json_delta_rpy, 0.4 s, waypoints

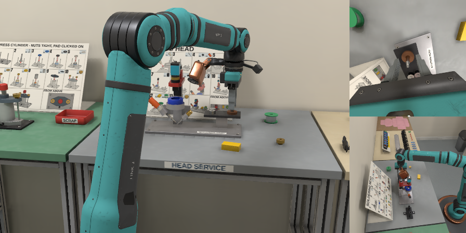R 752 -17 93, 0 0 -100, -96 -29 0, 43. Camera -568 -568 468, 82 49 -28, 51 -86 0

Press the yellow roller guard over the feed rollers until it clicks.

{"arm": {"position": {"x": -34.2, "y": -14.8, "z": 69.8}, "rotation": {"roll": 0.0, "pitch": -0.1, "yaw": -0.5}, "grip": 0.42}}
